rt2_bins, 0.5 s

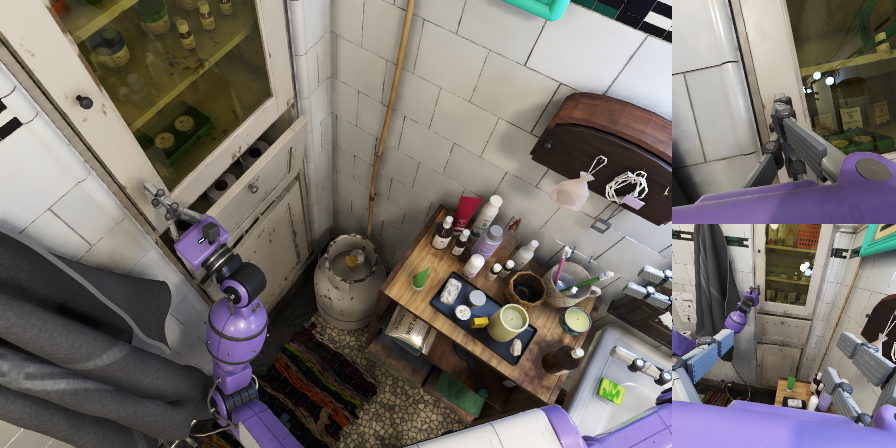R 322 -297 529, 64 76 -12, 75 -65 -11, 128. L 692 457 473, 72 60 34, 64 -77 0, 0. Camera 194 178 1224, 45 -7 -89, -15 -99 0

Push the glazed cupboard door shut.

0 128 128 128 128 128 128 0 90 90 123 128 128 129 135
